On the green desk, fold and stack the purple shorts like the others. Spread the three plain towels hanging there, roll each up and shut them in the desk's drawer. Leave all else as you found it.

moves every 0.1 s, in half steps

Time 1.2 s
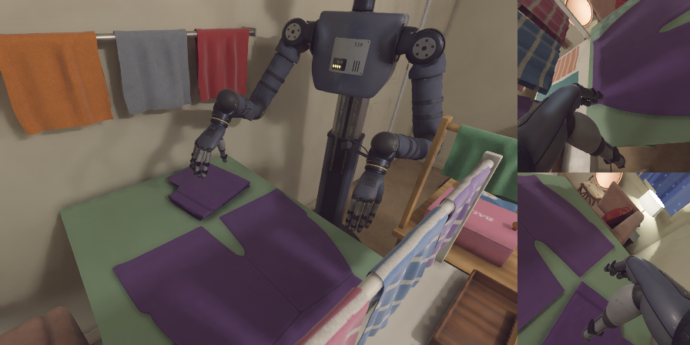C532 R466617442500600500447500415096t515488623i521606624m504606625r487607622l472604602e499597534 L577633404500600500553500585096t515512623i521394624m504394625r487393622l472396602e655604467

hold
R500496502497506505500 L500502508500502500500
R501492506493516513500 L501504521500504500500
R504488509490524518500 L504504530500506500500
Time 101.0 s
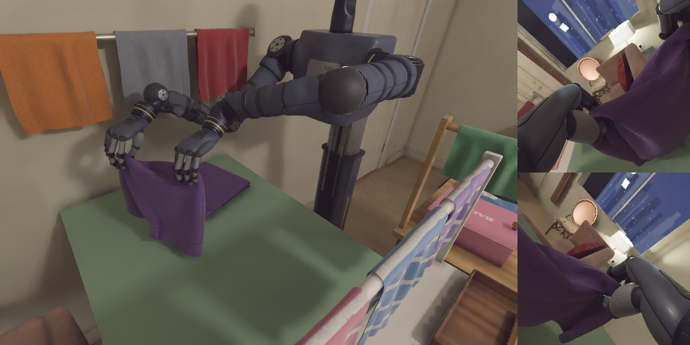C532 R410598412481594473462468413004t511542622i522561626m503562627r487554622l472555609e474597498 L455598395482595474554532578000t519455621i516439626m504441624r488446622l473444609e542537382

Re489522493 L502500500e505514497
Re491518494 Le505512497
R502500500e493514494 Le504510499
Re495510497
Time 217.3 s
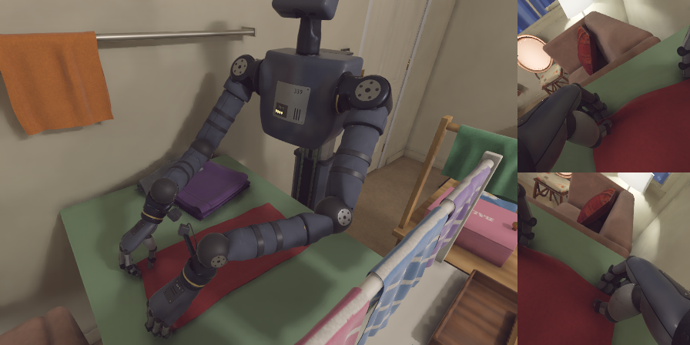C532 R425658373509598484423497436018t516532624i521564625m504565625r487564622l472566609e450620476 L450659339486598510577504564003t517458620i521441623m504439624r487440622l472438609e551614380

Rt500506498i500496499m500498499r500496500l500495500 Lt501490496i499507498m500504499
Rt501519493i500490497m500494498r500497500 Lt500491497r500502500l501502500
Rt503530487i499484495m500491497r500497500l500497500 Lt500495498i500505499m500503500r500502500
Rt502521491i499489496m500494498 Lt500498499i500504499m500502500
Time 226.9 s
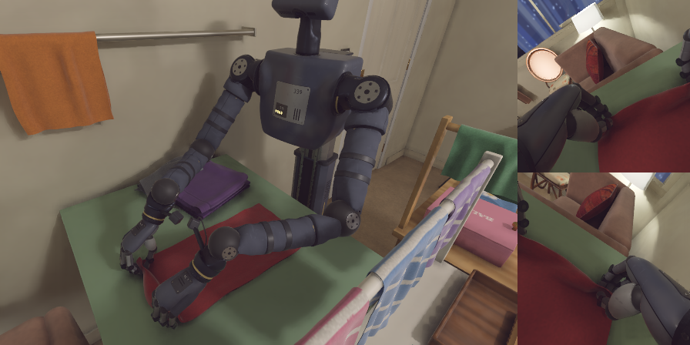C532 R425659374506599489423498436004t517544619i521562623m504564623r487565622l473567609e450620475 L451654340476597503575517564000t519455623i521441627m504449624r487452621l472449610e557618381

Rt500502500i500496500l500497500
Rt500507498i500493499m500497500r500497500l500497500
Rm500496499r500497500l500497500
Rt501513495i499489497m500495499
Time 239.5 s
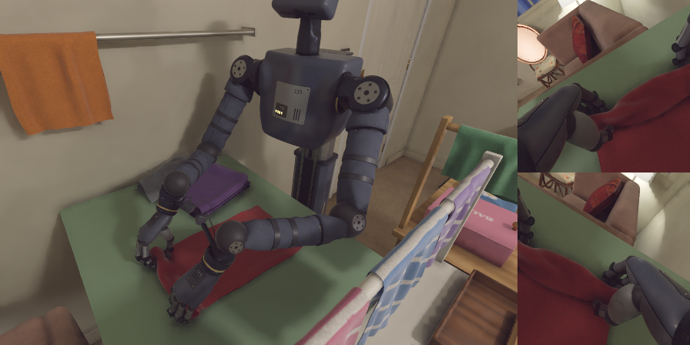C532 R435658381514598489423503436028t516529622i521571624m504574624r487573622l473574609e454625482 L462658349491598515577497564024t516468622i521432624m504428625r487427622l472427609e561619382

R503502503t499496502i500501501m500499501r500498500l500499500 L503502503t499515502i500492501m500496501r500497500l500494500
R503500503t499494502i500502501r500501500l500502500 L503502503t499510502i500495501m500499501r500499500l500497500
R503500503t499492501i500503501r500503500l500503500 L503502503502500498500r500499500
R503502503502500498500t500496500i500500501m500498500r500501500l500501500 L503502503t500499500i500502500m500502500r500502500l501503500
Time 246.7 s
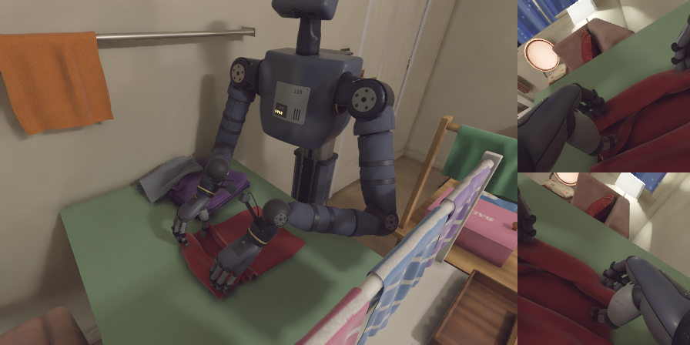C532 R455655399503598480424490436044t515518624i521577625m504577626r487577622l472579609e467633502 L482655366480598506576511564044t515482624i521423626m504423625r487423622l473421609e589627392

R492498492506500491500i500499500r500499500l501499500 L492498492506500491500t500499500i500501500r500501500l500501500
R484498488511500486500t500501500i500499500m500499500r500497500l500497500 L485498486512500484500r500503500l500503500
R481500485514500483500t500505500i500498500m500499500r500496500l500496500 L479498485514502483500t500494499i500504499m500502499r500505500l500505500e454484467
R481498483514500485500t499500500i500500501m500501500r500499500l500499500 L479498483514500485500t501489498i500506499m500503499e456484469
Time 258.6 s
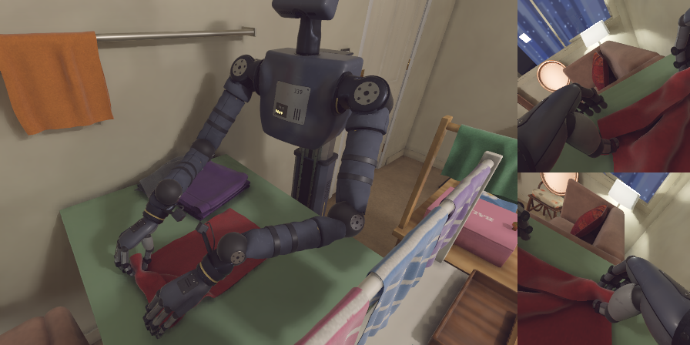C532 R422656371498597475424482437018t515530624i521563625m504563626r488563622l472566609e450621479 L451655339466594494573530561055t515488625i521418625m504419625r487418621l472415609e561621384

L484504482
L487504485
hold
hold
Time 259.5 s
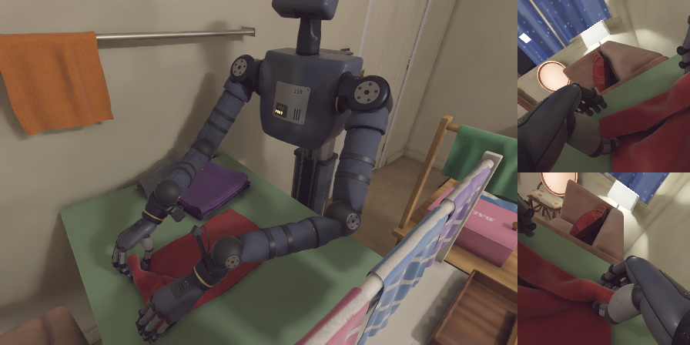C532 R421656370496597474425480437026t515526624i521567625m504567626r488567622l472570609e450621478 L448655336466594494573531561055t515488625i521418625m504419625r487418621l472415609e558619382

R498498498497500503500t500496500i500504500m500505500r500505500l500504500
R498498498497500503500m500503500
R498498500497500503500t500495500i500505500m500505500r500505500l500505500 Lt498501499
R498498500497500503500t500497500i500503500m500503500r500503500l500503500
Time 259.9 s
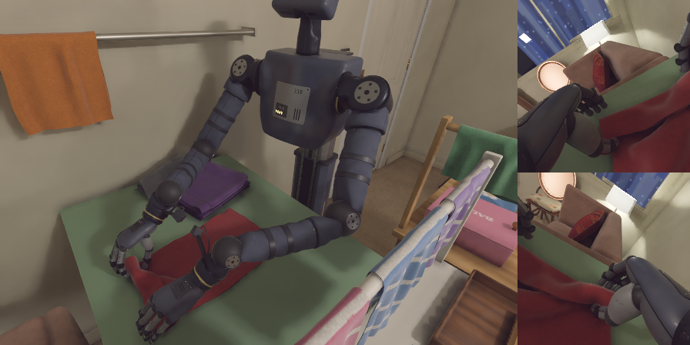C532 R421655370494596472425477438034t515522624i521572625m504572626r488573622l472574609e450622479 L448655336466594494573531561055t515488624i521418625m504419625r487418621l472415609e558619382

R500498500497500505500t500494500i500506500m500506500r500506500l500506500
R502496500497500505500t500497500i500503500m500503500r500503500l501503500
R502494500495500505500t500493500i500507500m500506500r500506500l501506500
R502492502t500497500i500502500m500502500r500502500l500503500 Lt499501501
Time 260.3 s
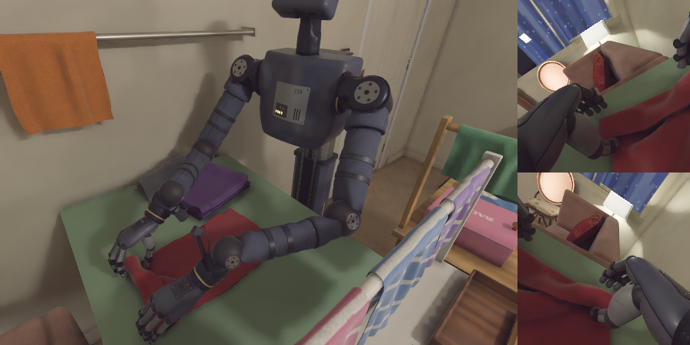C532 R421654370490595469426472438045t515517624i521577626m504577626r488578622l473580609e451622480 L448656336466594494573531561055t515488624i521418625m504419625r487418621l472415609e558619382

R503492503497500503500t500492500i500507500m500507500r500507500l500506500
R503492503497500505500l500505500
hold
R502498500
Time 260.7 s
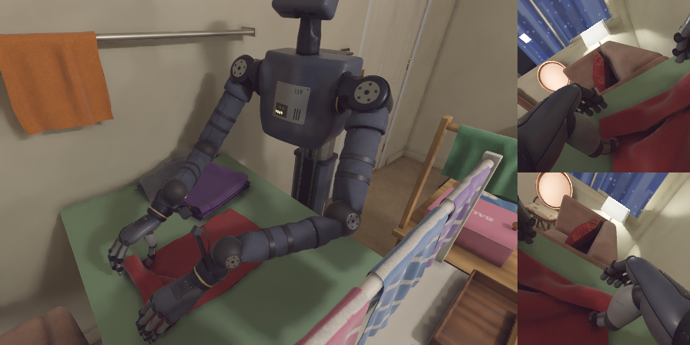C532 R421653370488594467427469439059t514510624i521584626m504584626r488584622l472587609e452623482 L448655336466594494573531561054t515488625i521418625m504419625r487418621l472415609e558619382

hold
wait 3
R498502498
hold
hold
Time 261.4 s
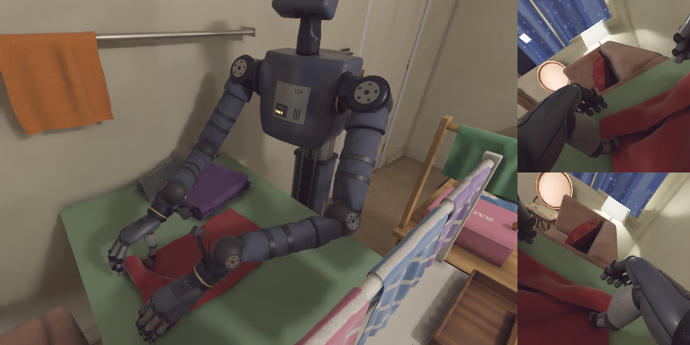C532 R421653370488594467427469439060t514509624i521584626m504584626r488585622l473587609e452623481 L448655336466594494573531561054t515488625i521418625m504419625r487418621l472415609e558619382

R500500500
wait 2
R498504498503500497500i500501500m500501500r500501500l500501500 L498506498503500495500t500502500m500499500
R495506497506500491500t501498500i500502500m500502500r500502500l500502500 L497508497509500488500
R495506495509500490500 L495510497512500484500
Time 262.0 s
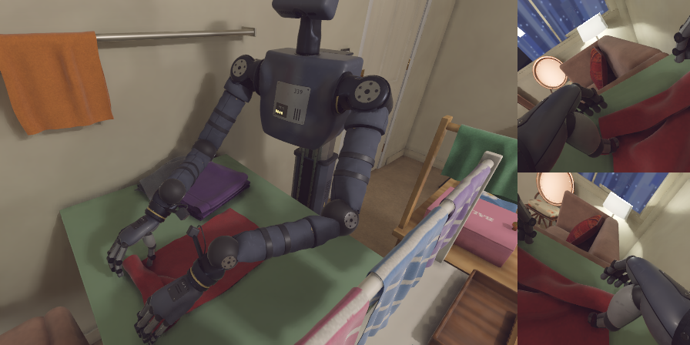C532 R421653370492595470426474438062t515508624i521585626m504585626r488586622l472589609e451622480 L448656336471596498575523562055t515488625i521418625m504418625r487417621l472415609e556617381

R497508497509500490500t501500500i499500500m500500499r500501500l500499500 L495510497514500485500m500501500l500501500
R497508497509500490500t500501500i500499500m500499500r500499500l500499500 L496510499511500486500
R497506497509500490500i500501500m501500500l500499500 L498510500511500486500t500501500i500501500m500501500r500503500l500503500
R498506498509500490500t500505500i500498500m500499500 L500510500511500486500t500495500i500503500m500501500r500506500l500506500
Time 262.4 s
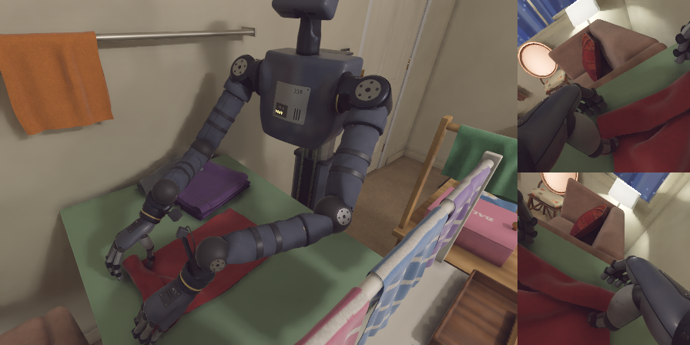C532 R421655370499597477424484437062t515509624i521586626m504585625r488586622l472587609e450620477 L448657336482598508576509564054t515487624i521419625m504419625r487419621l472418609e550612379

R498506500508500492500t500502500m500498500r500498500l500498500 L500508500509500488500t501500500i500501500r500503500l500502500
Rt500504500 L502506502503500495500t500496500i500502500m500502500r500504500l500504500
R502500500500500500500t500501500i500498500m500498500r500497500l500498500 L503504503497500503500t500498500i500502500m500503500r501500500l500499500
R504500501498500502500t500504500m500499500r500498500 L505502503497500505500t500496500m500501500r500503500l500503500
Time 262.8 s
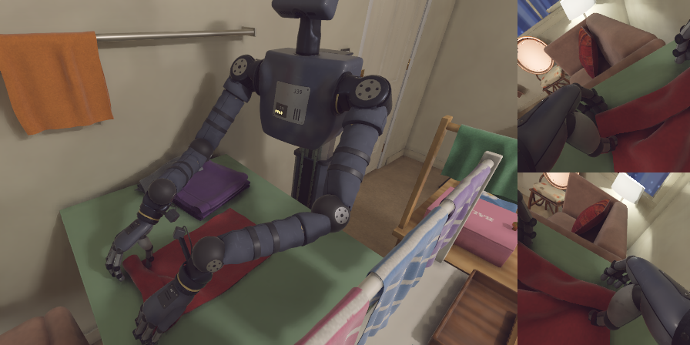C532 R421656370502598479424487437056t515512624i521583626m504583625r488583622l472585609e449619476 L448658336484598510577506564048t515484624i521421625m504421625r488423621l472421609e548611378

R503500503497500503500t500501500i500497500m500497500r500497500l500498500 L505502503495500505500t501498500i500503500m500503500r500501500l500501500
R502502502t500504500i500498500m500499500 L503502503494500507500t501497500m500501500r500504500l500504500
R502502500497500503500t500501500i500497500m500497500r500498500l500498500 L503500505494500507500t501492499i500505500m500503500
R502500500497500505500t500504500m500499500 L505502505491500510500t501486498i500507499m500504499r500504500l500503500
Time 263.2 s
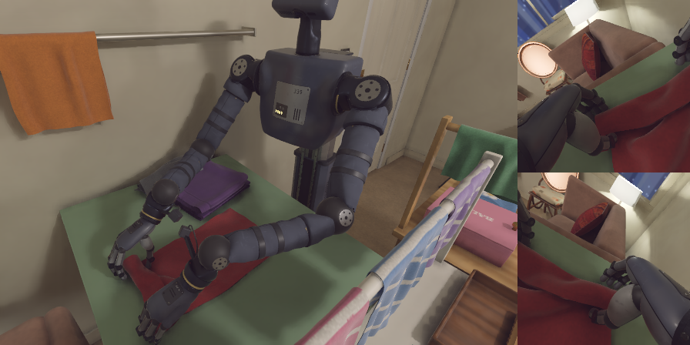C532 R421656370499597477424484437050t516515624i521580626m504580625r488581622l473583609e450621477 L449657337480598506576512563039t516478624i521426625m504423625r488427621l472425609e551614379

R503500503497500505500t499500500i500498500m500497500r500498500l500498500 L507500506489500514500t501487498i500507499m500505499r500503500l500503500
R503498503495500505500t500504500i500498500m500499500r500495500l500495500 L507498504486500515500t500490498i500506499m500505499r500504500l500504500
R503498503495500505500t500499500i500499500r500497500l500497500 L505498503486500517500t500494499i500505500m500505500r500504500l500504500
R502500502497500505500t500504500i500497500m500499500r500495500l500495500 L505498505488500518500t500498500r500504500l501504500
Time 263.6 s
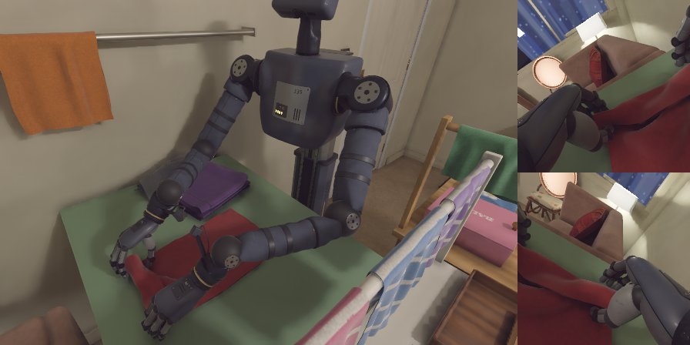C532 R422656370495596474425479437046t515517625i521578626m504579625r488577622l472579609e451622479 L450657338469595496574527561020t516466622i521433624m504430624r488431621l472429609e558618382

R502500502497500505500t500499500i500499500r500499500l500499500 L505498505488500516500r500504500l501504500
R503498503495500505500t500505499i500497499m500498499r500496500l500497500 L505496503486500515500t499502501m500502500r500504500l500504500
R503498503495500505500t500511498i500494499m500496499r500497500l500497500 L505496503489500514500t499503501l500503500
Rt500510499m500497500 L503498503494500509500t499504501i500499500r500502500l500502500
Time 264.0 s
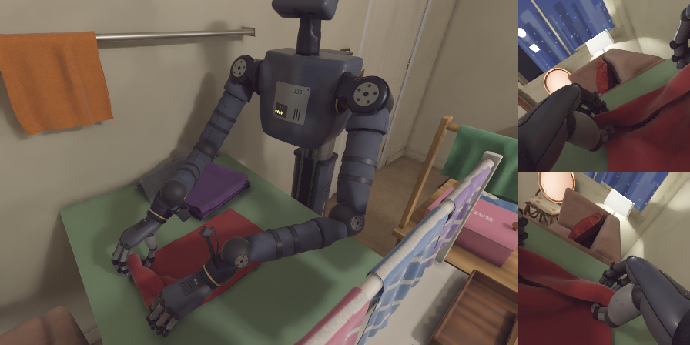C532 R422655371491595470426474438034t515525623i521573625m504576625r488573622l472575609e452623481 L451656338459590488571540559020t516468623i521434625m504432624r488436621l472434609e563623386

Rt500504500i500497500r500498500l500497500 Ll500502500
R500500500m500498500r500497500l500497500 Lt500503501i500499501m500500501r500501500
Ri500499500m500498500r500496500l500496500
Rt500498500 Lt500502501
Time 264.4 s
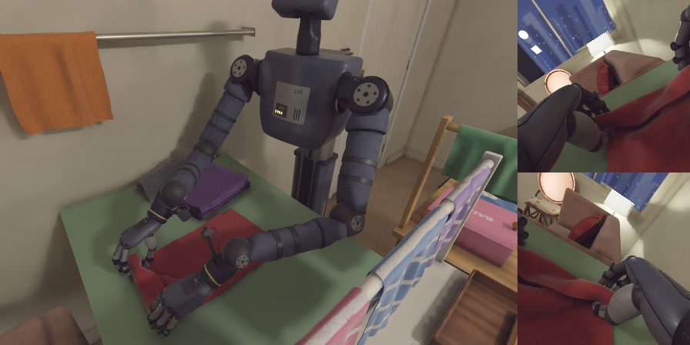C532 R422655371491595470426474438031t515526624i521571625m504573625r488569622l472571610e452623481 L451656338458590488570541558024t515471624i521433625m504432625r488437621l472435609e563623387

Rm500499500r500498500 Lm500501500r500501500l500501500
Rl500499500 Li500501500
R500500502r500499500 Lr500502500l500501500
Rt500499500i500501500 Lt500501500m500501500
Rt500499501 Ll500501500
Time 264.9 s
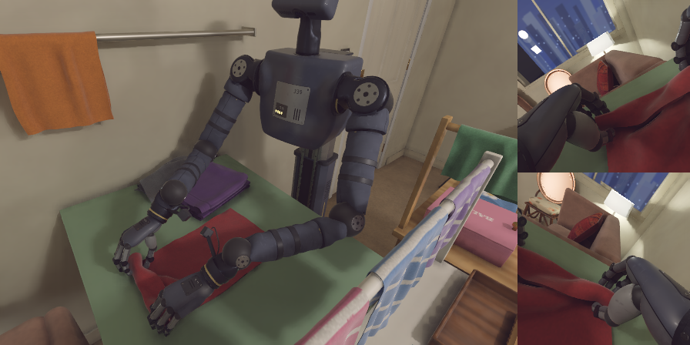C532 R422655371491595470426474438033t515524624i521571625m504573625r488567622l472569610e452623481 L451656338458590488570541558023t515471624i521434625m504433625r488439621l472436609e563623387

Lt500500501
hold
hold
R503496503498500502500t500499500i500500501 L505498503498500502500t500500499i500501500e509502498
R507494506497500503500t500498500i500502501m500501501r500503500l500503500 L509496506t500502500i500499500m500499500r500497500l500497500
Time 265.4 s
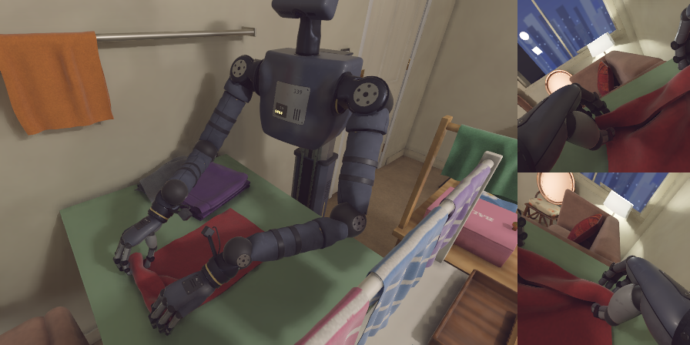C532 R423655371491595469426473438034t515523625i521572625m504573625r488567622l472569610e452624482 L451656338458590487570541558022t515471624i521434626m504434625r488439621l472437609e564623386

R508494508497500505500t500495500i500503500m500502500r500507500l500507500e497504514 L510494509497500503500t500504500i500498500m500498500r500494500l500494500
R508494508497500503500t500495500i500504500m500503500r500509500l500509500e497502514 L510492509t500505500i500497500m500497500r500492500l500492500
R508494508500500500500t500496500 L511492507503500497500r500494500l500494500
R506494508503500497500 L511492507508500492500t500503500i500498500m500498500r500496500l500496500
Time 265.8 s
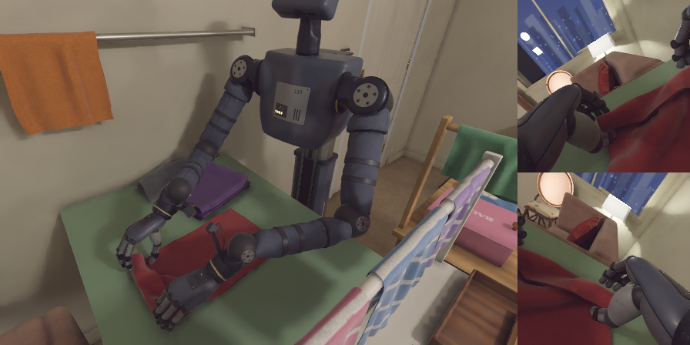C532 R425653373489594469426471439042t515518625i521576626m504576625r488576622l472578610e452624484 L454654340458590488570540558030t515476624i521431626m504431625r488431621l472429609e567624387

R506494508503500495500 L509492506509500490500
R506494508503500495500 L508490508509500488500t500502500i500498500m500498500r500498500l500498500
R508494510505500495500 L510490509511500488500
R508494508505500495500r500499500l500499500 L510492510511500488500i500498500r500498500l500498500
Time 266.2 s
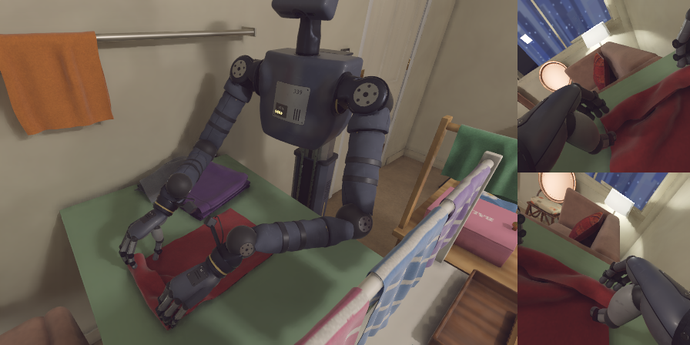C532 R426652375493596472425476438043t515518625i521576626m504576625r488577622l472579610e451624485 L456653342466594495573530561034t515477624i521429626m504429625r488428621l472427609e567622384

R506494508505500495500 L512496511509500488500t500501500i500499500m500499500
R508494508506500491500 L512496509509500488500t500502500i500499500m500499500
R508496510508500492500m500499500 L512496509511500488500i500499500m500499500r500499500
R510496510508500492500 L512496511510500490500m500499500r500499500l501499500
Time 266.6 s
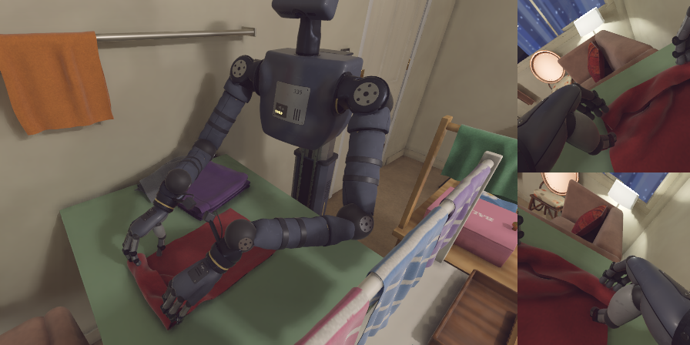C532 R428651377499597477424484437043t515518625i521576626m504576625r488576622l472578610e451624484 L459652345475597502575518563036t515479624i521428626m504428625r488427621l472426609e566621382

R510496510509500490500 L513496513509500490500i500499500m500499500
R510498510508500492500 L513496513509500490500l500499500
R507498506 L508498508506500493500
R502500500500500498500
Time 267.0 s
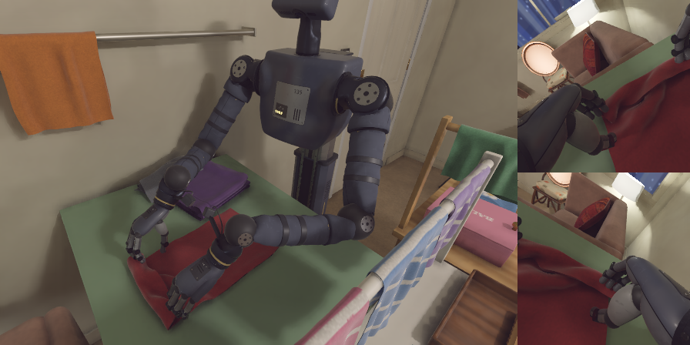C532 R430651379503598481423490436043t515518625i521576626m504575625r488576622l472578610e450623484 L462652347481598507576511564037t515479624i521427626m504427625r488427621l472425609e566620381

R500500500
hold
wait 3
R500496500 L500494500
R500484500e496480499 L502482500e501480496
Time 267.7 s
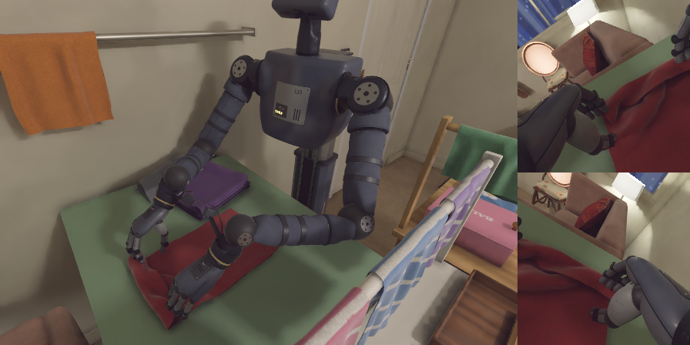C532 R430651379504598481423490436043t515518625i521576626m504575625r488576622l472578610e450623484 L462651347481598507576511564037t515479624i521427626m504427625r488426621l472425609e566620381

R500466500e498462502 L502468500e503462497
R500458500e500456500 L500458500e500456500
R502462500e500460500 L502462500e498460502
R500472500e500472500 L500472500e500472500
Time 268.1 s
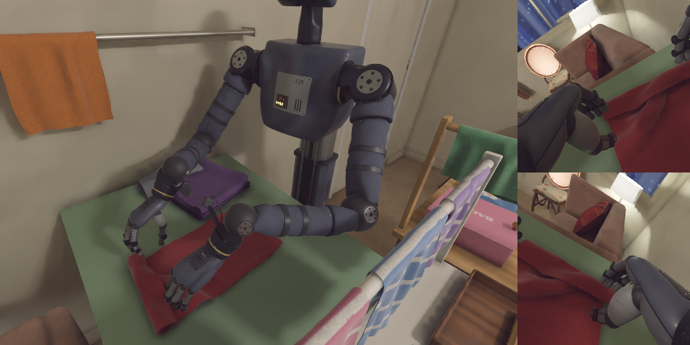C532 R430642379504598481423490436043t515518625i521576626m504575625r488576622l472578610e450614484 L462643347481598507576511564037t515479624i521427626m504427625r488426621l472424609e567611380

Re500488500 Le500488500
R500498500
hold
hold
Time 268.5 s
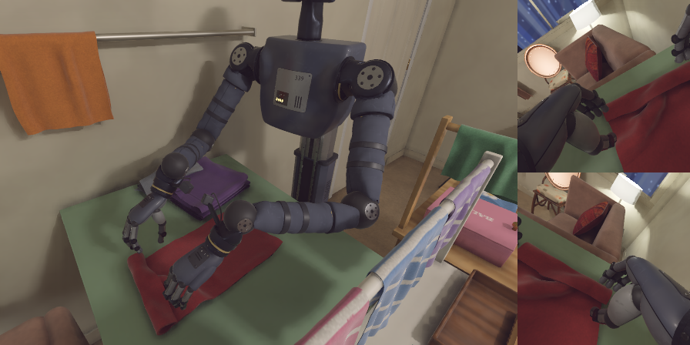C532 R430641379504598481423490436043t515518625i521576626m504575625r488576622l472578610e450613484 L462642347481598507576510564037t515479624i521427626m504427625r488426621l472424609e567610380

hold
Le493506511
Le486518527
L500500502e478524540
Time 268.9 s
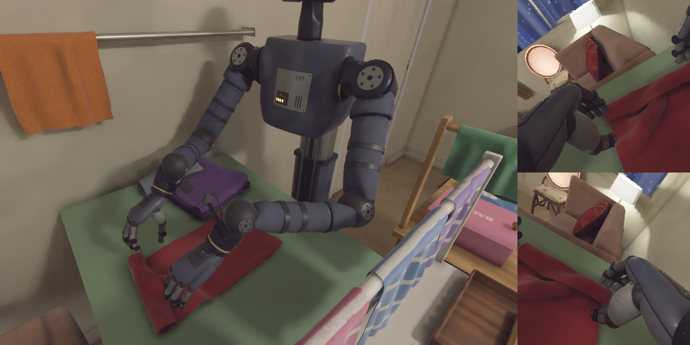C532 R430641379504598481423490436043t515518625i521576626m504575625r488576622l472578610e450613484 L462641347481598507576511564037t515479624i521427626m504427625r488426621l472424609e565611383

Le476524544
Le477518538
hold
hold
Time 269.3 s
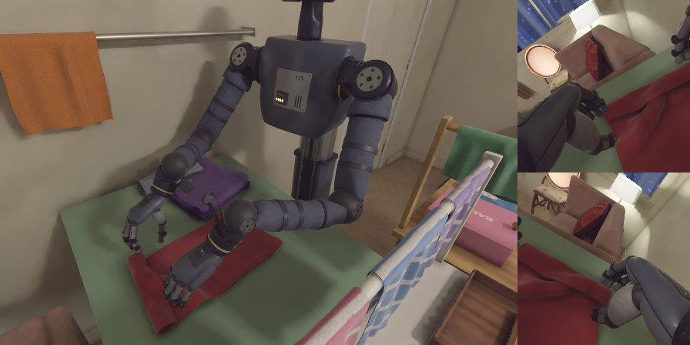C532 R430641379504598481423490436043t515518625i521576626m504575625r488576622l472578610e450613484 L462641347481598507576510564037t515479624i521427626m504427625r488426621l472424609e561615391

R505500503t500501500i500499500 L505500505500500498500
R529500525503498497500 L528500529503500497500e528508502
R552502549506498493500 L553502555506500493500t500501500r500499500l500499500
R562502559508500494500 L561502565506500493500
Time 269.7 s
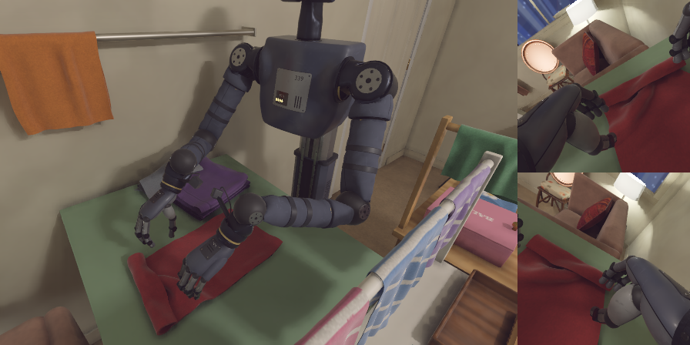C532 R438641386507598483424495436042t515518625i521575626m504575625r488576622l472578610e451615488 L470642355484598509576506564038t515480624i521427626m504427625r488426622l472424609e567617392

R561504557508500494500 L558502562508500494500
R554506551506500491500 L553506555508500492500
R549510546509500490500 L548508550509502490500
R544510543508500492500 L545508547509502490500
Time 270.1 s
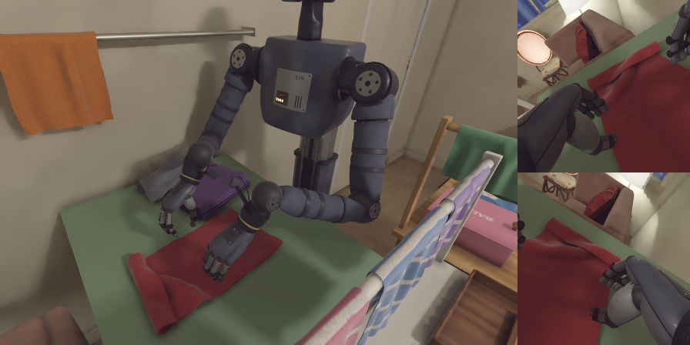C532 R450643398513598488423503436041t515518625i521575626m504575625r488576622l472578610e456619496 L481643367491598515577498564038t515480624i521427626m504427625r488426622l472424609e577621398

R539510538506500493500 L538508541506500491500
R524506522505500495500 L523504526503500495500
hold
hold
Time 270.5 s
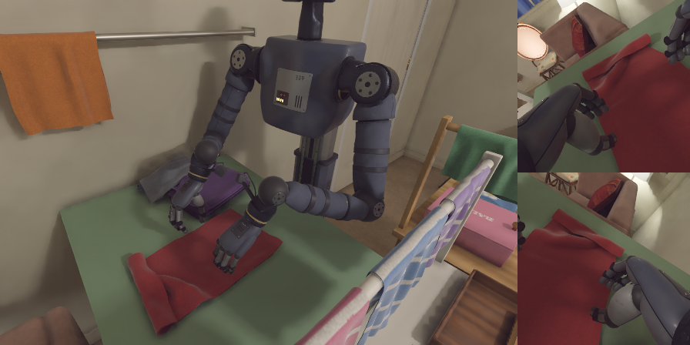C532 R454644402516598491423506436041t515518625i521575626m504575625r488576622l472578610e458620499 L486644372493598517577494564038t515480624i521427626m504427625r488426622l472424609e581622400

L498502498
hold
R502500502
R508502508500500498500 L506502508502500498500i500499500m500499500
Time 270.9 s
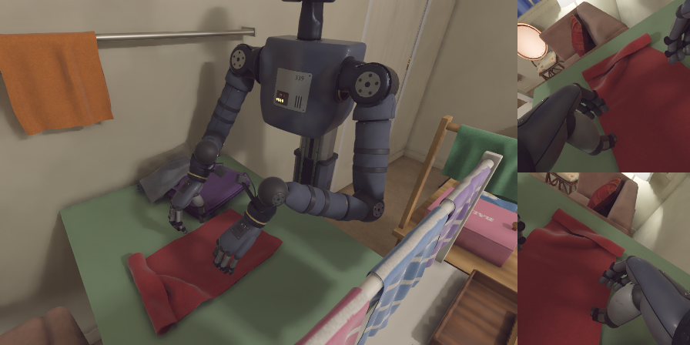C532 R455644402516598491423507436041t515518625i521575626m504575625r488576622l472578610e458620499 L486644372494598517577494564038t515480624i521427626m504427625r488426622l472424609e581622400

R518508519503500495500e499500514 L518508521505500495500
R523512526506500493500t500501500i500499500m500499500r500499500l500499500 L523510526506500493500
R521512523506500493500 L521510525506500491500
R516518518506500493500 L516516520506500493500
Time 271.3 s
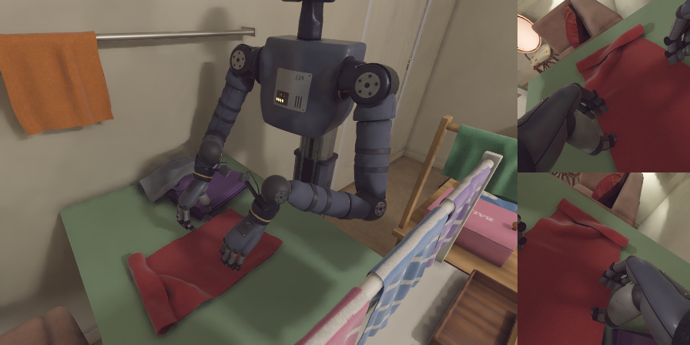C532 R459646407521598495424513436040t515519625i521574626m504574625r488575622l472577610e458620502 L490646378499598521576487563039t515480624i521426626m504426625r488426622l472424609e583622402

R511524513 L511524517
R508530510 L508532512
R506536510 L506538512
R506536510 L506534510
